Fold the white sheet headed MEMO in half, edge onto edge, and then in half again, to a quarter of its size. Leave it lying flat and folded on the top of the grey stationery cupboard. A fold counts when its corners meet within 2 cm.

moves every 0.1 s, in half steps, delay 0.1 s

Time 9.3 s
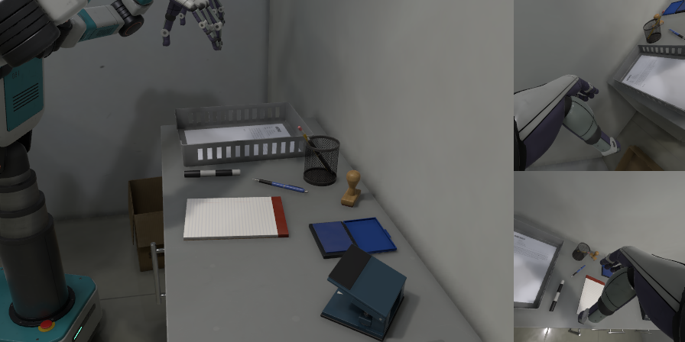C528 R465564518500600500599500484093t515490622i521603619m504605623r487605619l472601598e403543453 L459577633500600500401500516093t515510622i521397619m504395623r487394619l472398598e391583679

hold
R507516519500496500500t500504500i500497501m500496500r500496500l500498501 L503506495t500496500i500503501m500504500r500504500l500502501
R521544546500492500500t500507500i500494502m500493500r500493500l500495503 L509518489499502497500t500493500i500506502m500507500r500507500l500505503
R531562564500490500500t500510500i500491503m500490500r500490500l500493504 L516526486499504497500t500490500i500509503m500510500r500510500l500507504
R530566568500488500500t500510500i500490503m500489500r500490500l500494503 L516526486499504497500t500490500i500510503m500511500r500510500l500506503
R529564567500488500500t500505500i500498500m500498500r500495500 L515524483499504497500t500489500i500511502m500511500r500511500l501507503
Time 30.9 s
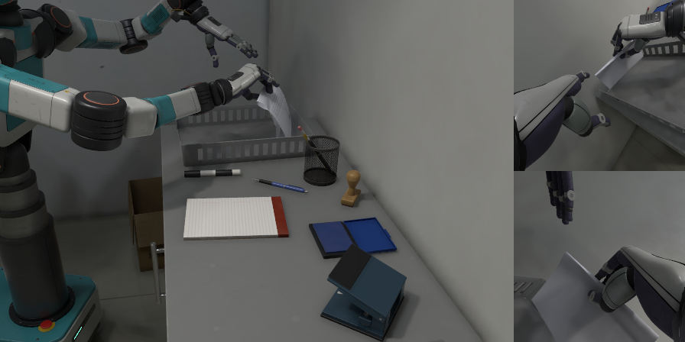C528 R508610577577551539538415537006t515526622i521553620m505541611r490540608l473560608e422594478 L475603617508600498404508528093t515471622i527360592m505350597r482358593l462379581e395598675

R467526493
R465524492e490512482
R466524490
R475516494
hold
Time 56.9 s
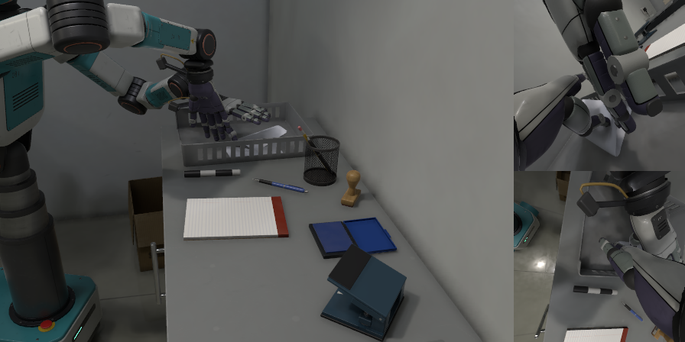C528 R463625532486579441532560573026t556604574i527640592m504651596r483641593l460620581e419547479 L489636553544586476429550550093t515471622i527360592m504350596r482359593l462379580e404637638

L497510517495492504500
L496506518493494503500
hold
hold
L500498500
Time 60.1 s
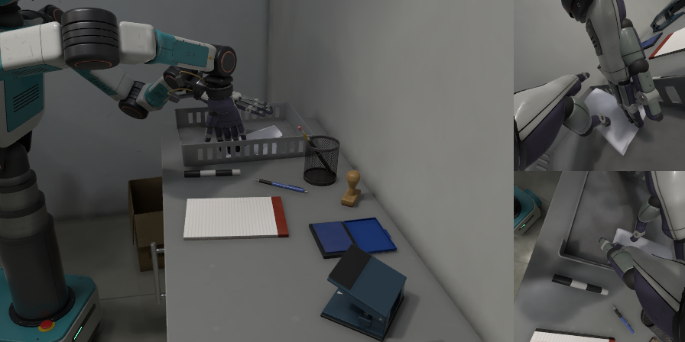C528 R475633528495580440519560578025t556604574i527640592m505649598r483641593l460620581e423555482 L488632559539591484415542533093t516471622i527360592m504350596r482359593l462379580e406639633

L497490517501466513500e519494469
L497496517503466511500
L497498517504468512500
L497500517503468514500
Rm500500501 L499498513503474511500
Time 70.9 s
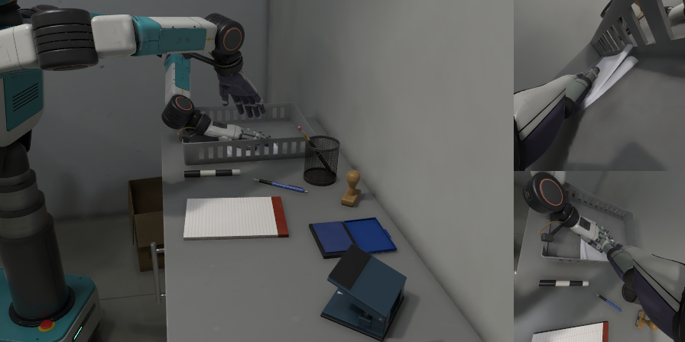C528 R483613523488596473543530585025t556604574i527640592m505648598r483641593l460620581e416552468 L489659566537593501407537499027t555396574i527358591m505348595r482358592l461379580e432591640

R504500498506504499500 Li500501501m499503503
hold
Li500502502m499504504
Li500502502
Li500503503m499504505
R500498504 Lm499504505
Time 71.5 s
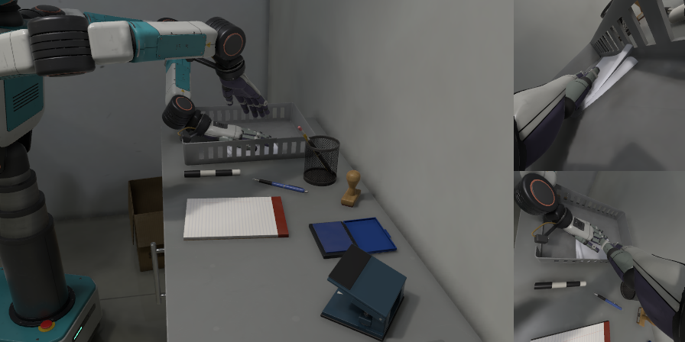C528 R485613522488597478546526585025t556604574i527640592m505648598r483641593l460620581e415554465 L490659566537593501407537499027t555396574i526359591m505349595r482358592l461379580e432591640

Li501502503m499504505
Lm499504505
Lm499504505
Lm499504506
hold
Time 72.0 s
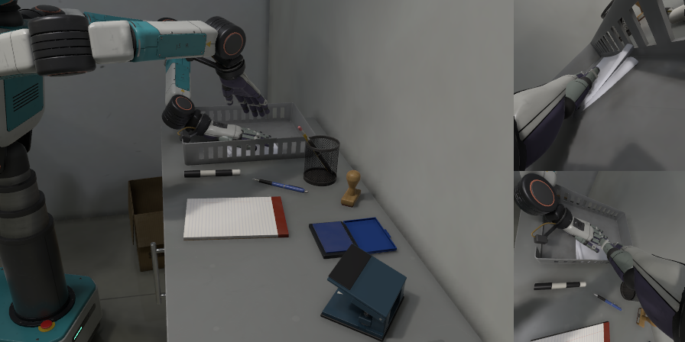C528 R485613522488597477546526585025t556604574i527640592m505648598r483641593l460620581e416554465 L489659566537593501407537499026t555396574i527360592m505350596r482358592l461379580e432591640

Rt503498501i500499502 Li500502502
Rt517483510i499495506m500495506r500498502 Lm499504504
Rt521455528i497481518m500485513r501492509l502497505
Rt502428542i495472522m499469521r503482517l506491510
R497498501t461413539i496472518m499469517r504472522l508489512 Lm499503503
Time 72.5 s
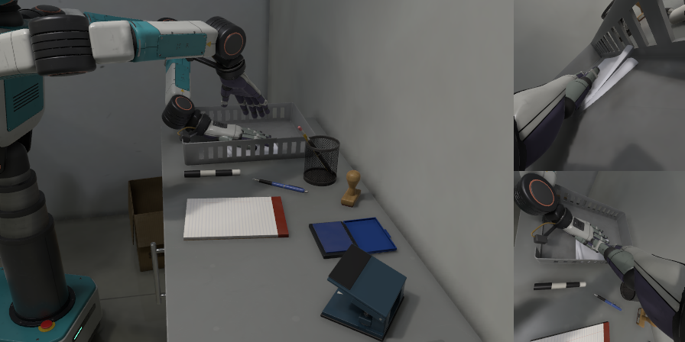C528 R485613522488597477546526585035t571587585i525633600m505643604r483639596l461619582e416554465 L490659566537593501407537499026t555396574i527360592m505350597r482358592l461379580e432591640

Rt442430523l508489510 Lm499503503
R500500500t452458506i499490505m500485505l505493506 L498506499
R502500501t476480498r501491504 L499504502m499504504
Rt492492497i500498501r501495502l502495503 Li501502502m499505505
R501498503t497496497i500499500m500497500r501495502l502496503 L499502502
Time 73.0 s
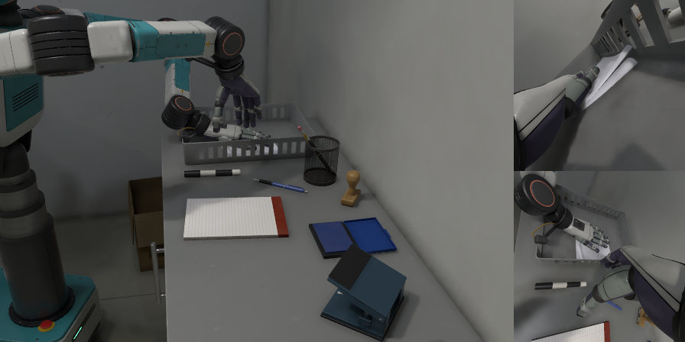C528 R484613522488597477546526585093t518495624i521604619m504607623r487610618l470605596e415554465 L489659566537593501407537499026t555396574i526360592m504350596r482358592l461379580e432591640

Rt498502498i500496501m500494500r500494501l502495503 L499476502m499505505
R498498499t499506499i500493502m500492500r500491500l501494504 L497442501
Rt500509500i500491503m500490500r500489500l500492504 L486426500500504504500i500499500m500502502e496458518
Rt500511500i500493502m500489500r500490499 L467434500501508510500i499499499m501498499e490454527
Rt500511500i500494501m500489500r500490500l500494503 L443454504502516515500i499499499m501498498e482460536
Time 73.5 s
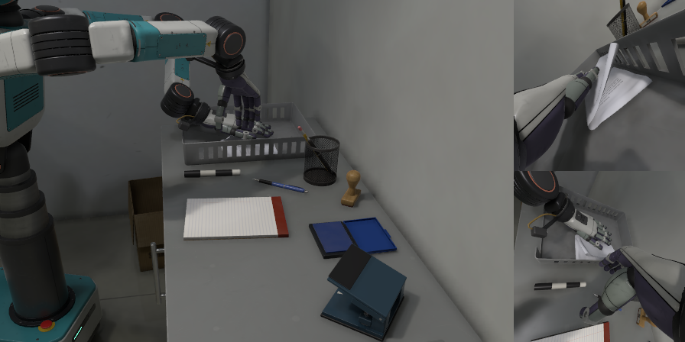C528 R485613523488597477546526585085t515498622i521597621m504598623r488597620l472596601e416554465 L488649566535594500406535500023t555396574i527361594m504355601r482358592l461379580e432586643

Rt500511500i500494501m500489500r500490500l500494503 L423472506501522522500i500499499m501497497e474466545
Rt500510500i500492501m500489500r500489500l500493502 L429496505502518520500i500499498
Ri500490501m500489500r500489500l501492502 L450516502500514514500i500500499m500498498
R500500500t500505500i500489500m500495500r500495500l501491502 L474542500
Rt500505500i500494500m500495500r500496500l500495501 L488556500501502503500
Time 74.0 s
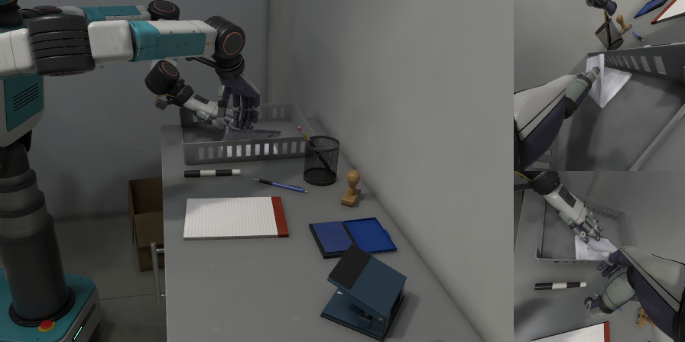C528 R484613522488597477546526585054t515513622i521585623m504580623r488581620l472586605e416554465 L471644567520598497403521515026t555396574i527359592m505351597r482358592l461379580e427580651

Rt500505500i500496500r500497500l500496501 L487544499
Rt500501500m500499500l500497501 L476520497e502508497
Rt500507498i500491499m500496499l500497501 L468506494
Rt500497500i500498500m500499500 L467502493
Rt499500500i500499500 L474510496
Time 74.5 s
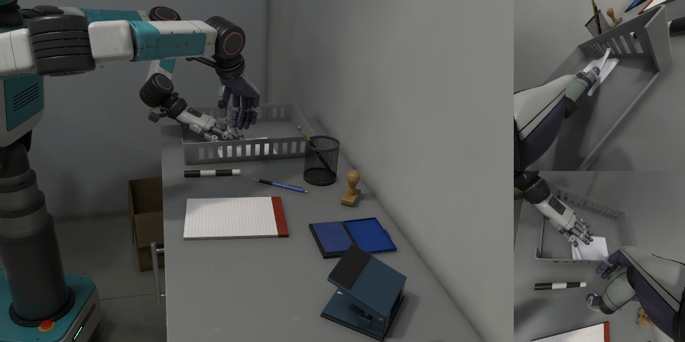C528 R484613523488597477546526585041t515519622i521576623m504575623r488576620l472578607e416554465 L466653566519598497403520516026t555396574i527360592m504350597r482358592l461379580e427585650

L488516497
Rt500502500m500501500 L496516500
hold
Li500500501m500503504
hold
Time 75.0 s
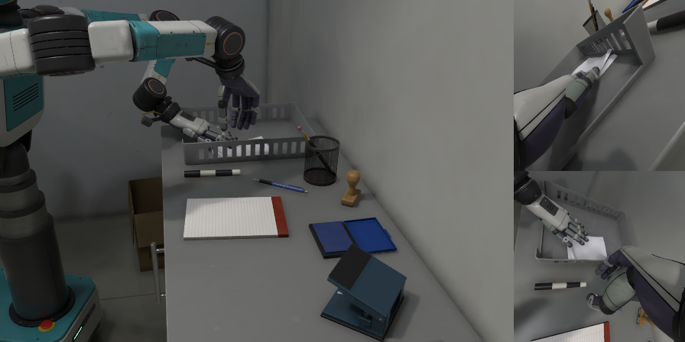C528 R484613523488597477546526585040t515520622i521575623m504575623r488576620l472577607e416554465 L463655565521598497403521515027t555396574i527360591m504348594r482357590l461379580e427587650

Lm501504505r501502502
Lm501505506
L499504502500500504500m500505506r501503503
R500498496 L500504500m500506506r501503503
R500498496 L498504499m500506507r501503503
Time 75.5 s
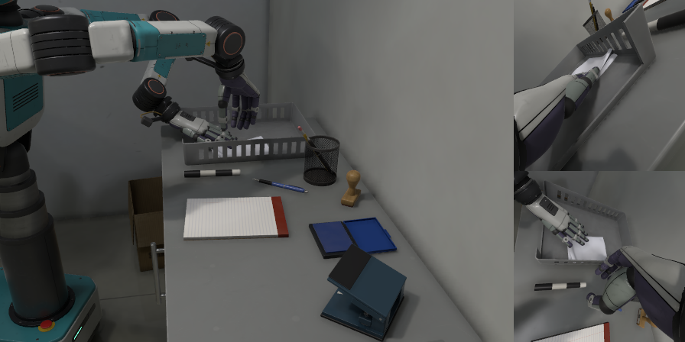C528 R484613523488597477546526585040t515520622i521575623m504575623r488576620l472577607e416554465 L462655566521598497403521515027t555396574i527359592m505348594r482358591l461379580e427587650

Lm500506507r501503503
Lm500506507
Li500500499m500506508r501503504
Lm500507508r501503504
L497488501i500501500
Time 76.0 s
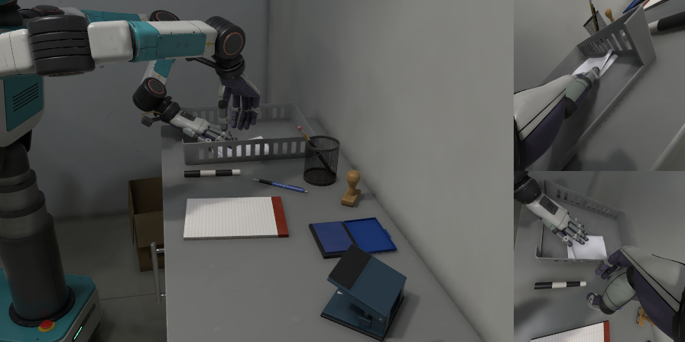C528 R485613522488597477546526585040t515520622i521575623m504575623r488576620l472577607e415554465 L463655565521598497403521515027t555396574i527360592m504349595r482359593l461379580e427587650

L499460502i500500501r502502502e499470509
L506444501501498503500r501500500e501462506
L515446502501494498500m500499499r500498498
L530468505500486493500m500496495
L550492507500478488500i500500499m500495495r499498498
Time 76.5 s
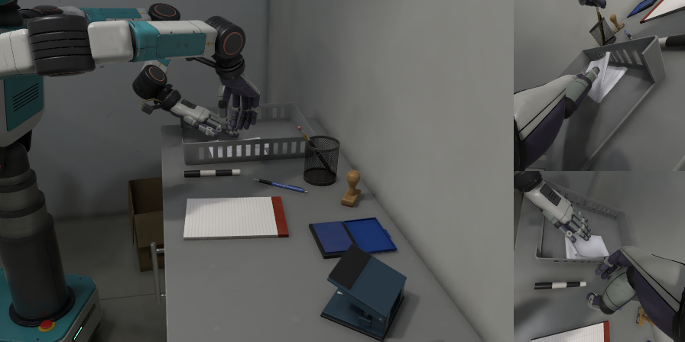C528 R484613522488597477546526585040t515520622i521575623m504575623r488576620l472577607e416554465 L464645566521598497403521513023t555396574i527360592m505355602r483361595l461379580e427581651

L561504508500472486500i500499499
L561508508500470486500e523514460
L546516505500478488500e517512468
L521528501m500499499e509518482
L503538502499498497500e503522492
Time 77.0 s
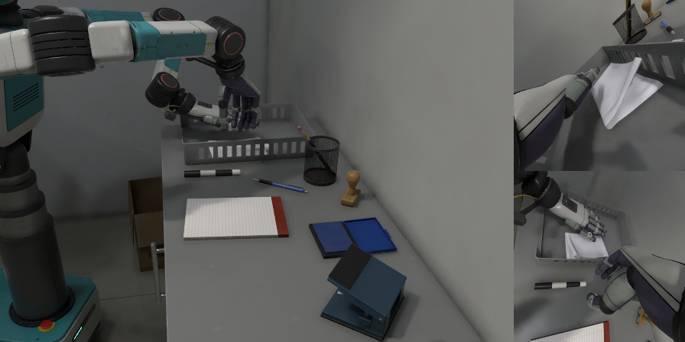C528 R485613522488597477546526585040t515520622i521575623m504575623r488576620l472577607e415554465 L479646568531595503405531491026t555396574i527359591m505350597r482359593l461379580e432584643

L499540502e501520491
L500526493501510498500e498512499
L501514484500524500500e495502508
L503512488500522500500
L501512494
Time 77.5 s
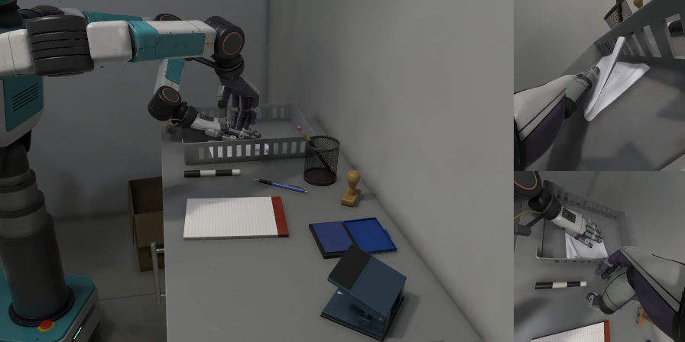C528 R484613522488597477546526585040t515520622i521575623m504575623r488576620l472577607e415554465 L479655566532595501405532498027t555396574i527359591m505350596r482359593l461379580e431588642

L499516497
L500518500
L500514500
R497498498 L497508498499502502500
R498500499
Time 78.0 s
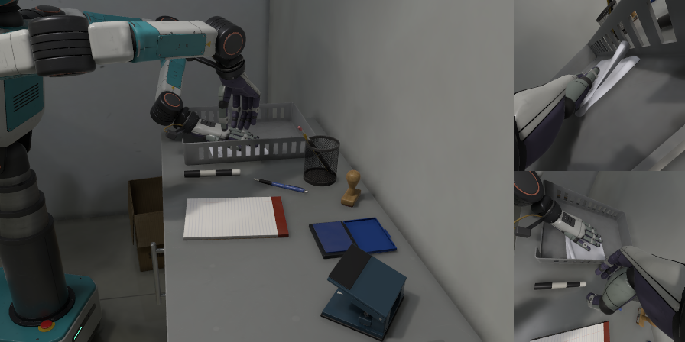C528 R485613522488597477546526585040t515520622i521575623m504575623r488576620l472577607e416554465 L480658565533594499406533502027t555396574i527359591m505348595r482358591l461379580e431590642

R500500500 L497504501r501502502
L497504501501500503500m500502502r501502503
L497488501i501501501m500503503
L498462499m500504504r501503504
L500440500i500501501e500464507
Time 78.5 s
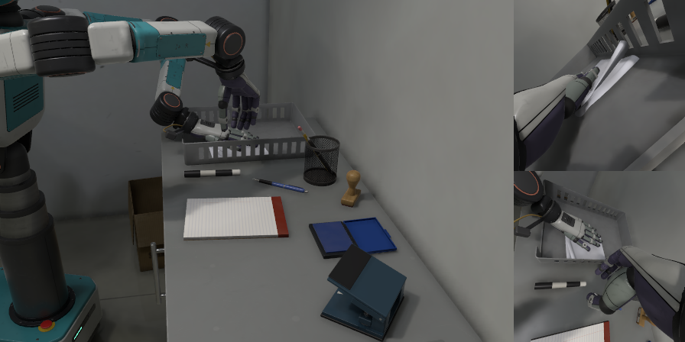C528 R485613522488597477546526585040t515520622i521575623m504575623r488576620l472577607e416554465 L480658565533594499406533503027t555396574i527359591m504349595r482358592l461379580e431590643

L500434500m500500501r500500499e500458507
L477442500501502506500
L441456501500506514500m500499499
L419464501502510520500e487472525
L415466501502510520500m500499499e488472519
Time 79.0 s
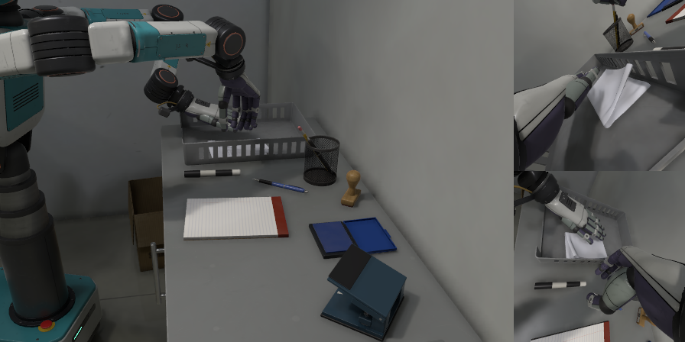C528 R485613522488597477546526585040t515520622i521575623m504575623r488576620l472577607e415554465 L474643565528596499404528505026t555396574i527360592m504351598r483359593l461379580e430581647

L436476500502508515500e492478514
L469488500
hold
hold
hold
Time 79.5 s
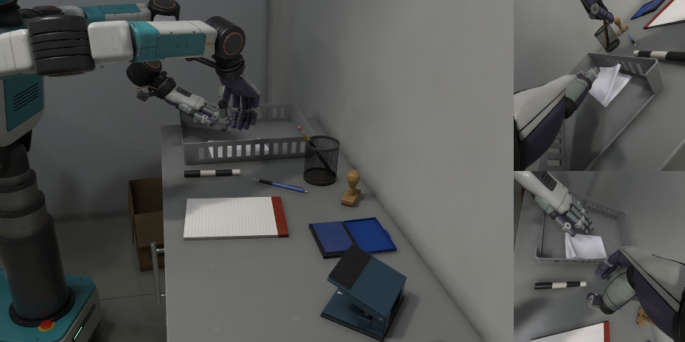C528 R485613522488597477546526585040t515520622i521575623m504575623r488576620l472577607e415554465 L460638565518598498402518511026t555396574i527360592m504350597r483359593l461379580e428577650

hold
hold
L461508502500506507500
L424518504500512514500
L425530503502512515500
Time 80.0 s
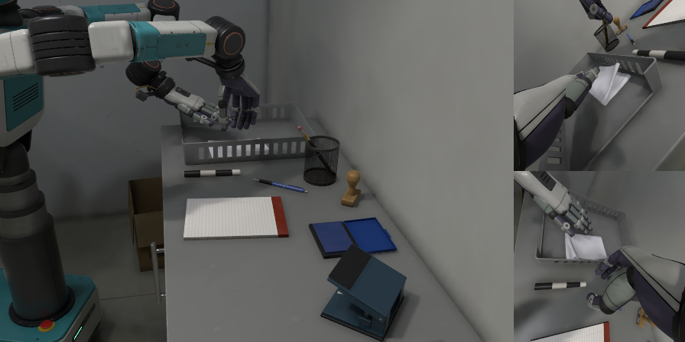C528 R484613522488597477546526585040t515520622i521575623m504575623r488576620l472577607e416554465 L457639565515599498402515512026t555396574i527360592m504350597r483359593l461379580e427577650

L445538501503510511500e499514502
L469544500e502516497
L490542501
L497538501499500502500
L499532502
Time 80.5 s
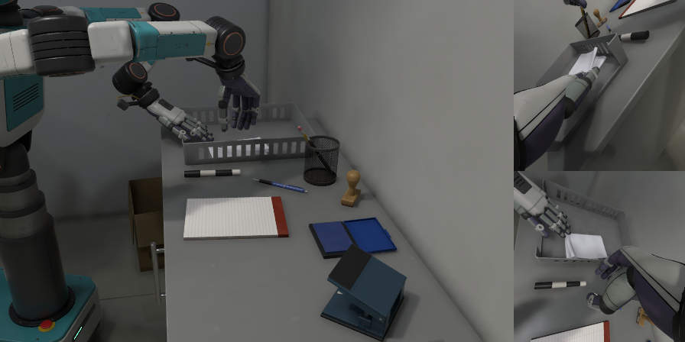C528 R485613522488597477546526585040t515520622i521575623m504575623r488576620l472577607e415554465 L444649566508600499402508520026t555396574i527360592m504350597r483359593l461379580e427582651

L499518502m500501501
Lm500504504
Lm500505506r500501501
Lm500506508
Lm500507509
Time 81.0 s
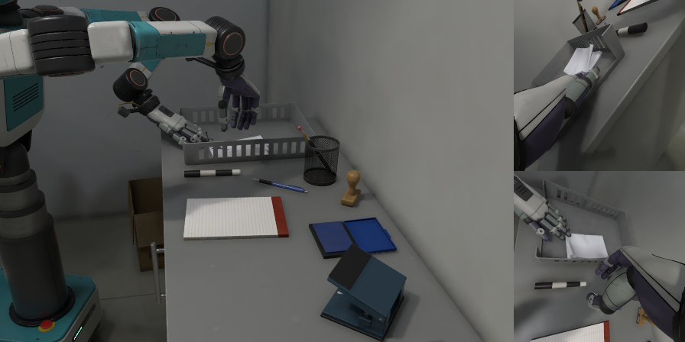C528 R484613522488597477546526585040t515520622i521575623m504575623r488576620l472577607e415554465 L444653566508600498402509520028t555396574i527359592m504346591r483359592l461379580e426585651

Lm500508509r499500501
Lm501508510
Lm501509510r499501501
L499502502m501509511r499500500
L499484502m500510512r500499500
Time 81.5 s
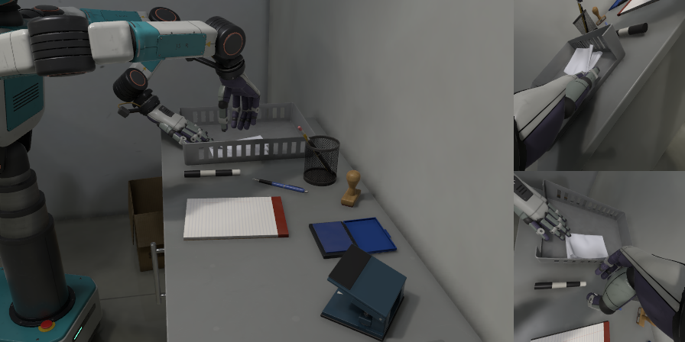C528 R485613522488597477546526585040t515520622i521575623m504575623r488576620l472577607e416554465 L445653566509600498402509520027t555396574i527360592m504347593r482359593l461379580e426585651

R499498502 L497462501
L498448499m500508508
L501446498m500501500e501462503
L509462489502510504500m500495494
L515484476503520507500m500493493
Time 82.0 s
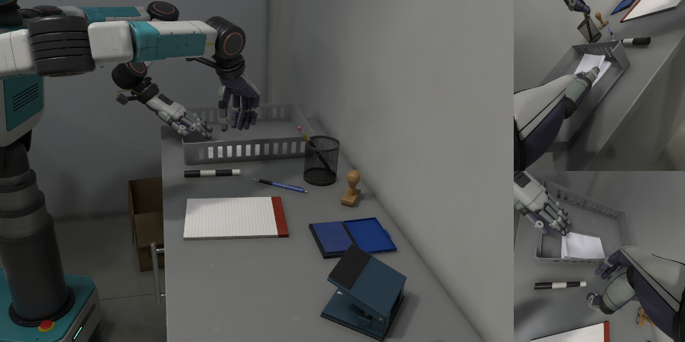C528 R485613522488597477546526585040t515520622i521575623m504575623r488576620l472577607e415554465 L444643566507600498402507519022t555396574i527360592m504358605r482358592l461379580e426579652

L511520479501516506500m500495495
L504550490
R498498499 L498556499500502500500m500499499
L497542501
L498522499e503508499
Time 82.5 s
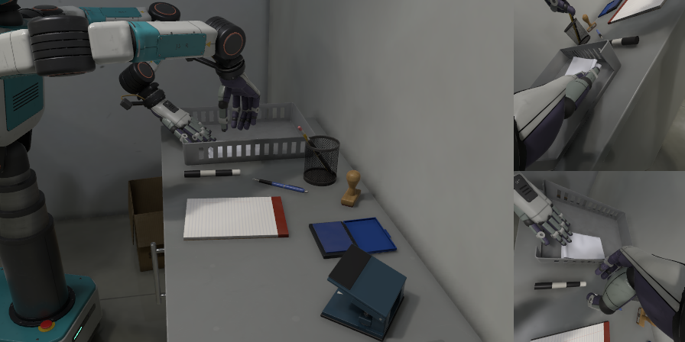C528 R485613522488597477546526585040t515520622i521575623m504575623r488576620l472577607e415554465 L446650562503600499405504530026t555396574i527360592m504351597r482358592l461379580e427582650

L497508501
L499482502m501504505r500501501
L499454502m501505506
L500438500m500502503
L501436498m499500500e499458502
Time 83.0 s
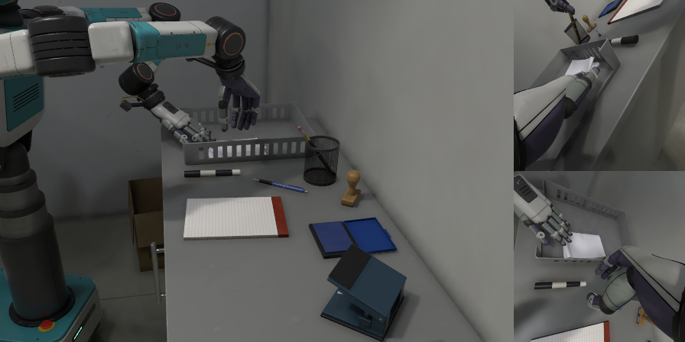C528 R485613522488597477546526585040t515520622i521575623m504575623r488576620l472577607e415554465 L446647562504600499405504530026t555396574i527360592m505351597r482358593l461379580e427580651

L510458480499510502500m500499499
L519488462499520502500
L516532470500516500500m500499498
L506568487
L498568499500502500500e505538489
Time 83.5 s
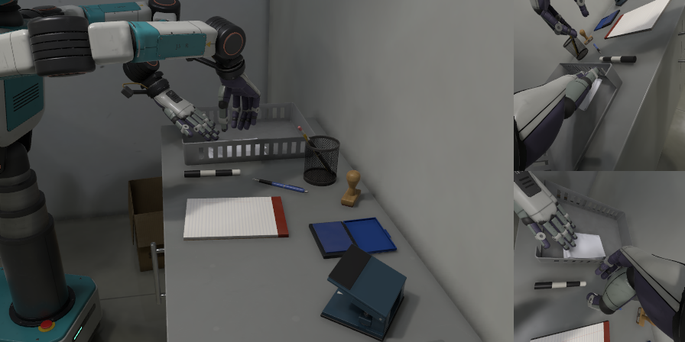C528 R485613522488597477546526585040t515520622i521575623m504575623r488576620l472577607e416554465 L449642556503600499408503539026t555396574i527360592m505350597r482358592l461379580e429576648

L499548502e501522494
L500524500
L497506501
L497480501m501503504
L498450499m501504505r500501501
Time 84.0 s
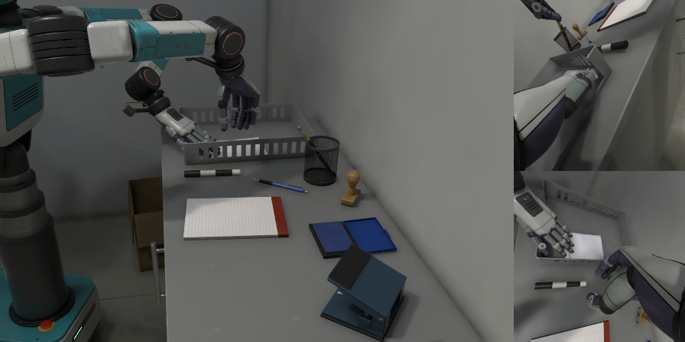C528 R484613522488597477546526585040t515520622i521575623m504575623r488576620l472577607e415554465 L450652556504600498408505540028t555396574i527360592m504347592r482358592l461379580e429582647

L500432500
L499432502e497456505
L498456503
R499500502
hold
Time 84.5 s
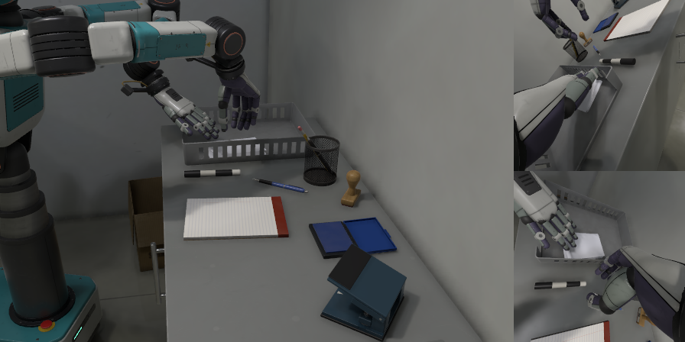C528 R485613522488597477546526585040t515520622i521575623m504575623r488576620l472577607e415554465 L449638556503600498408504540026t555396574i527360592m504351597r482359593l461379580e429573649

L500500500
hold
hold
R497508538495486504500 L487500518502494504500
R496518578489472507500e537508577 L474500538502490508500
R495524598485468509500e541510601 L470500548504490509500
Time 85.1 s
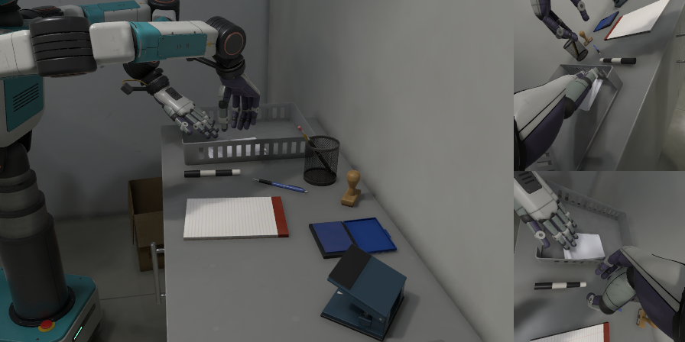C528 R484614525488596476542527587040t515520622i521575623m504575623r488576620l472577607e417555467 L448638558502600500407502538026t555396574i527360592m505351597r482359593l461379580e428573650

R495524596485468509500e533514606 L469500546504488509500
R494524588487468509500e529522608 L470500540504488509500
R493524590487468509500 L473500540505490510500
R494522593487468509500e515544620 L484500525503494507500
R493520590487468509500e503556631 L492498509501498503500
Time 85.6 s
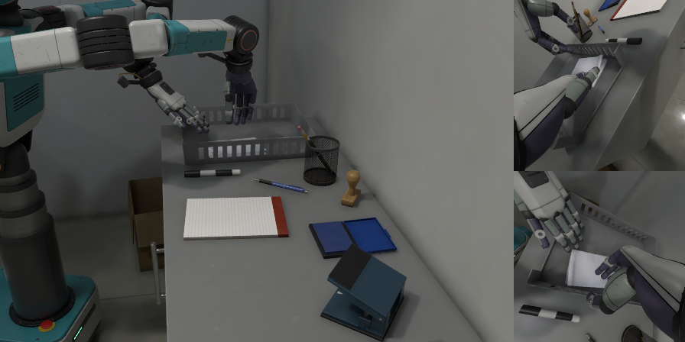C528 R483621550489591460511541590040t515520622i521575623m504575623r488576620l472577607e426560497 L440638570493600502404492528026t555396574i527360592m505351597r482359593l461379580e421573658

R497524573489472507500e493554628
R498526560490478505500e480544627
R494528543493484503500
R494538525e487538555
R497546505500498500500e497534517
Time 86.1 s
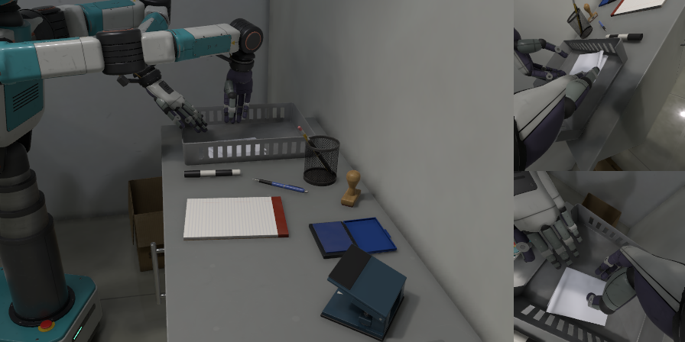C528 R482627569494586449487550586040t515520622i521575623m504575623r488576620l472577607e423573530 L439638571491600502404491527026t555396574i527360592m505351597r482359593l461379580e421573659

R497550498500500500500e501526494
R498540492e509512475 L498500499
R500524481
R503508469
R504500467
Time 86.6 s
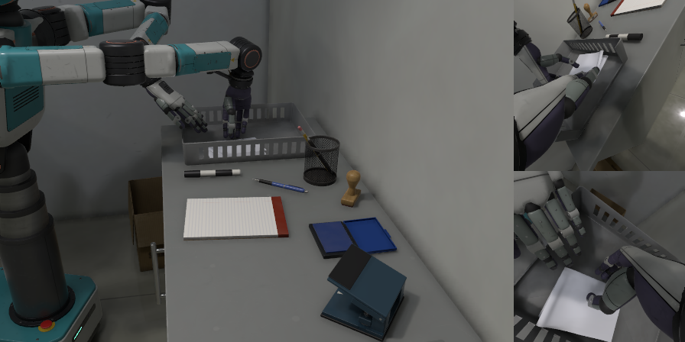C528 R482638568494586449486550585040t515520622i521575623m504575623r488576620l472577607e424579528 L439638571491600502404491527026t555396574i527360592m505351597r482359593l461379580e421573659

R504498474
hold
R499498497
hold
hold
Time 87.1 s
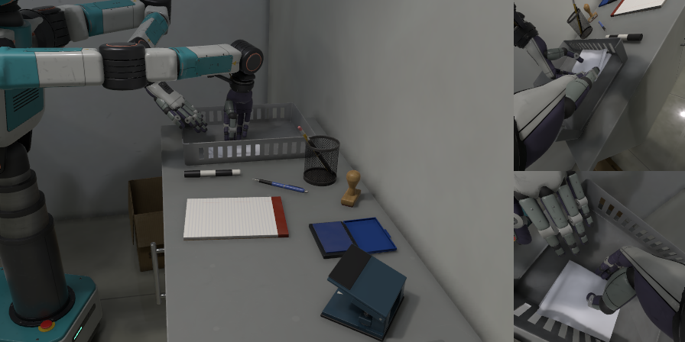C528 R482638562494586449486550586040t515520622i521575623m504576623r488576620l472577607e426578521 L439638571491600502404491527026t555396574i527360592m505351597r482359593l461379580e421573659

R500500500
hold
Rm500499500
hold
hold
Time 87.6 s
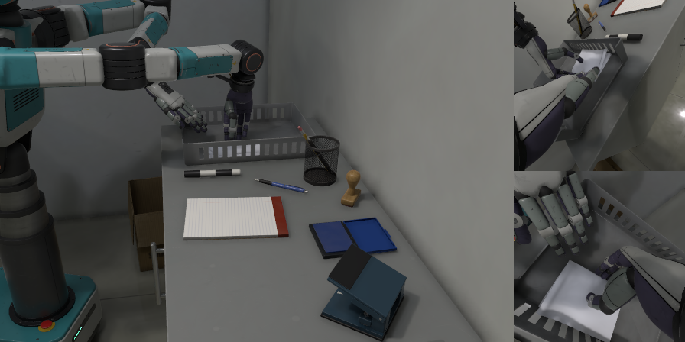C528 R482639562494586449486550586040t515520622i521575623m504575623r488576620l472577607e426579521 L439638571491600502404491527026t555396574i527360592m505351597r482359593l461379580e421573659

R497496508497500501500 L500516500
R492494521494500499500 L501538498
R483494523491498499500 L500542496
R480496509490496501500e499508502 L502534489
R477494500490494501500e503506488 L501518484
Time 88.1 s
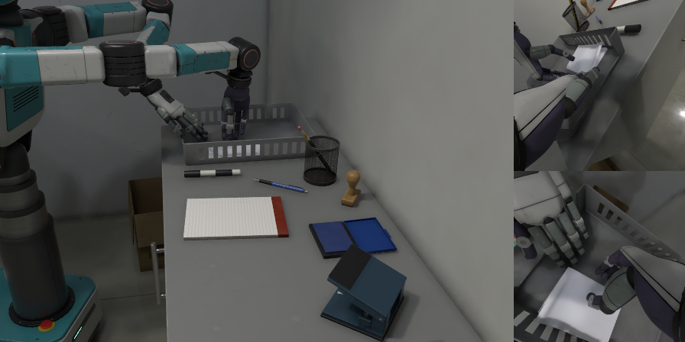C528 R480638566495583445485554583039t515520622i521575623m504575623r488576620l472577607e425578526 L439645571491600502404491527026t555396574i527360592m505351597r482359593l461379580e421577658

R473496497490494501500e504496482 L502506482
R478496498492496502500e503492488 L501498487
Re500496496 L499498494
R498498503
R499498502
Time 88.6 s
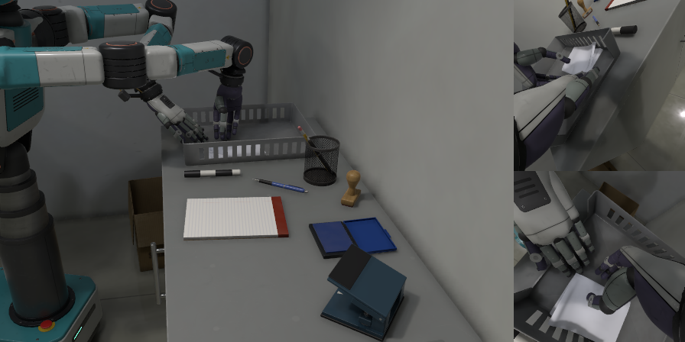C528 R476637565496579439482559579039t515520622i521575623m504575623r488576620l472577607e426578522 L440647568491600502404491527026t555396574i527360592m504351597r482359593l461379580e425578654

Lm500499499
hold
L500492500
L502482501m501500500
R499500497 L503476499
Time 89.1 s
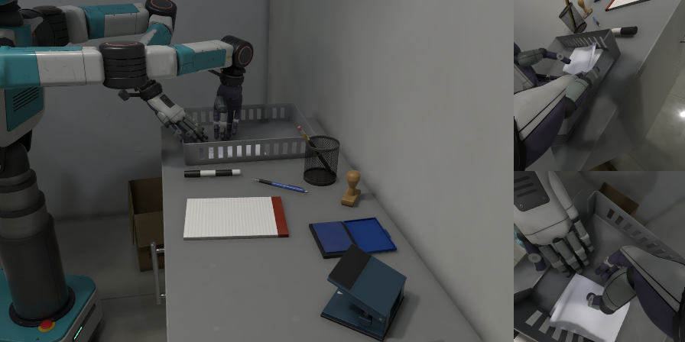C528 R475637566496579439482559579039t515520622i521575623m504575623r488576620l472577607e426578523 L440646568491600502404491527026t555396574i527360592m504350597r482359593l461379580e425578654

R498500496 L502474497e502478501
L502474497
R498498499 L502476497
R498498499 L501482498
L499492497
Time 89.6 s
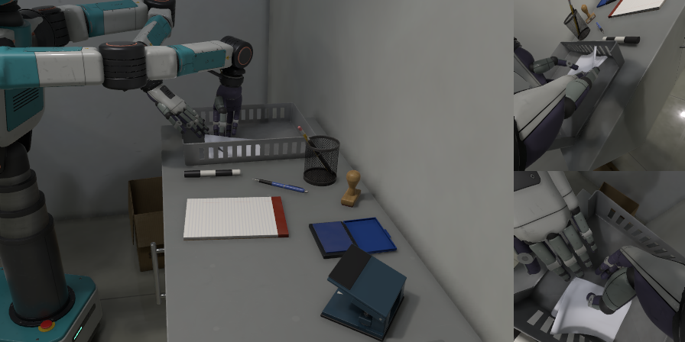C528 R475637565496579439482559579039t515520622i521575623m504575623r488576620l472577607e426578522 L441639567491600502404491527026t555396574i527360592m504350597r482359593l461379580e425573654

hold
hold
hold
hold
L500498500
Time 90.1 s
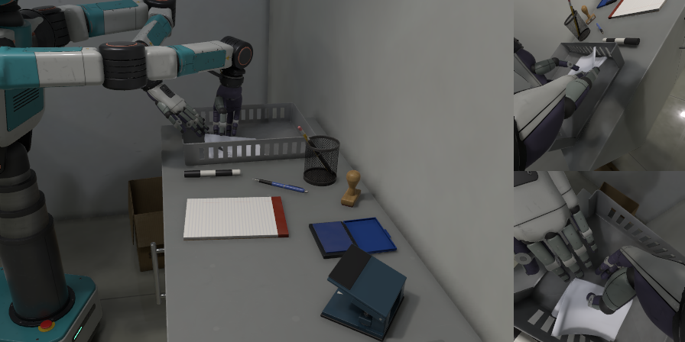C528 R475637565496579439482559579039t515520622i521575623m504575623r488576620l472577607e426578521 L441639567491600502404491527026t555396574i527360592m504350597r482359593l461379580e425573654

R500500500
R500500500e498510499
R499498502
R499498497
R501500487
